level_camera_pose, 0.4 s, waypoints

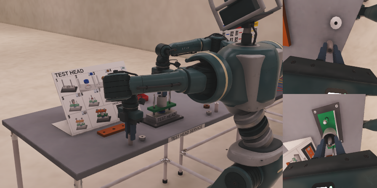R 104 484 1584, 0 100 0, 67 0 -74, 28. L -43 589 1296, 0 100 0, 67 0 -74, 19. Base. Camera 628, 0 30 95, 100 0 0
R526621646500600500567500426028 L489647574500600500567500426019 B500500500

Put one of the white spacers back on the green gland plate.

R528612646500600500567500426035 L490638575500600500567500426000
